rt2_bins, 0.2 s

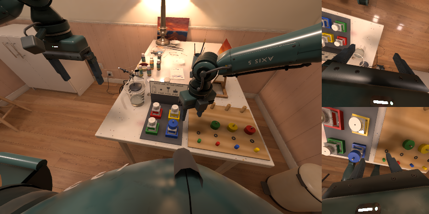R 415 -59 121, 0 0 -100, 42 -91 0, 60. L 390 314 270, 0 0 -100, 0 100 0, 110. Base. Camera 107 13 493, 66 11 -74, 16 -99 0

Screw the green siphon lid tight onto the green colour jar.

0 134 110 122 129 128 215 116 128 128 128 128 128 128 0 128 128 128
